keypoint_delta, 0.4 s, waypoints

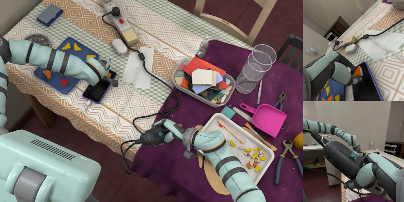R 65 1003 363, -76 63 -17, -39 -22 89, 14, tips 9 14 106, 16 45 102, 4 36 93. L -101 1111 647, 0 100 0, -18 0 -98, 7, tips 13 -25 105, 13 -53 106, 5 -37 57. Base. Camera 1155, 6 90 44, 100 -7 0

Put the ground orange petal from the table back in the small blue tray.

R500499500495497513506503487t502517499i501485493m501493494 L409500556499499506500499492t500495499i501506499m500500500 B500500500
